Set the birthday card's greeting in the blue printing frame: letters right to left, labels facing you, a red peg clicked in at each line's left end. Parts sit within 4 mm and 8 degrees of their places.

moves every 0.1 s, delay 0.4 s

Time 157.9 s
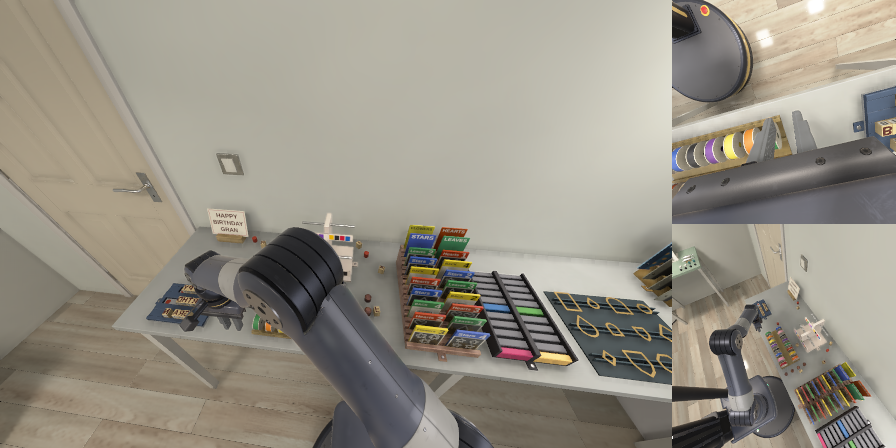C540 R428659323500600492401500511025e488555290

B492450501
B493455501
B493462500
B494470500
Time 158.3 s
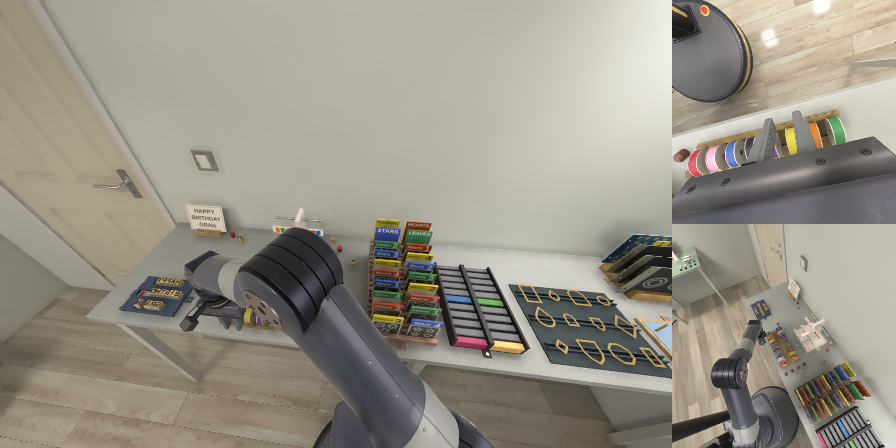C540 R428659323499600492401500511025e488555290

B496479500
B498486500
B499493500
B502492500
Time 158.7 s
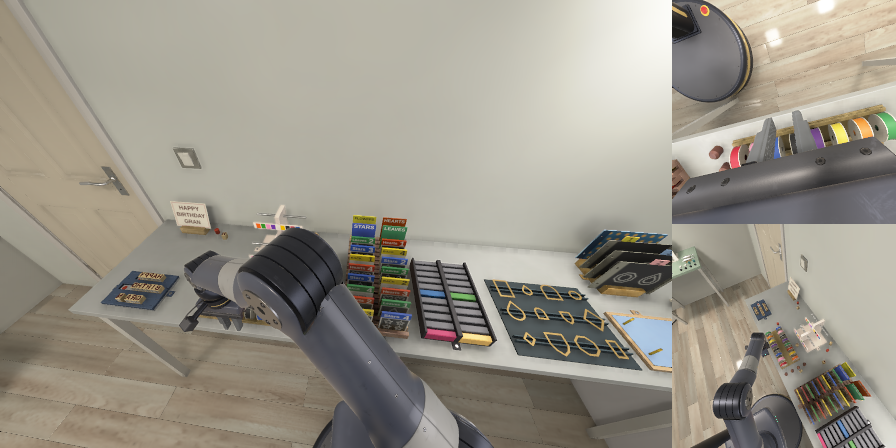C540 R427659323499600492401500511025e488555290

B505481500
B509465500
B511453500
B513446500
